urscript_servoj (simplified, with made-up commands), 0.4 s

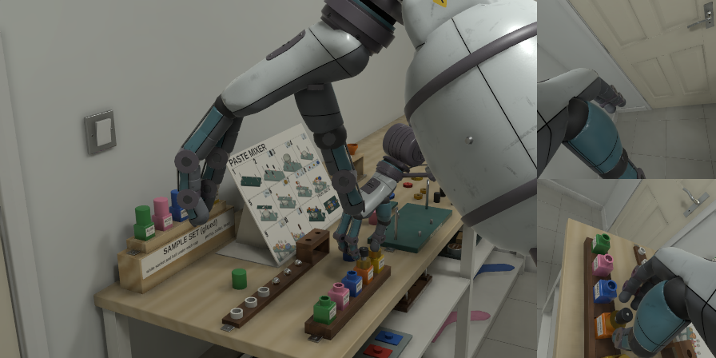R joints 72 101 -54 133 79 -39 8, 525 -406 107, 5 -6 -100, 86 51 1, 40, tips 21 28 153, 34 88 154, 9 88 153. L joints 117 55 -35 99 70 -112 29, 699 398 518, 0 0 -100, -100 0 0, 119, tips 21 14 152, 30 -130 154, 6 -130 154. Torso joints 396. Base. Camera 681 991 733, 4 -95 -31, -100 -3 -3
right: servoj([1.2579, 1.7588, -0.9426, 2.3170, 1.3735, -0.6802, 0.1378])
right: rq_move(170)
right: set_thumb([0.021, 0.028, 0.153])
right: set_index([0.034, 0.088, 0.154])
right: set_middle([0.009, 0.088, 0.153])
left: servoj([2.0409, 0.9573, -0.6104, 1.7235, 1.2207, -1.9549, 0.5096])
left: rq_move(0)
left: set_thumb([0.021, 0.014, 0.152])
left: set_index([0.030, -0.130, 0.154])
left: set_middle([0.006, -0.130, 0.154])
set_torso([0.396])
set_base([0.000, 0.000, 0.0000])

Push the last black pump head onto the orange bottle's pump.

right: servoj([1.2544, 1.7548, -0.9481, 2.3145, 1.3420, -0.6886, 0.2631])
right: rq_move(171)
right: set_middle([0.009, 0.088, 0.154])
set_base([0.000, 0.000, 0.0001])
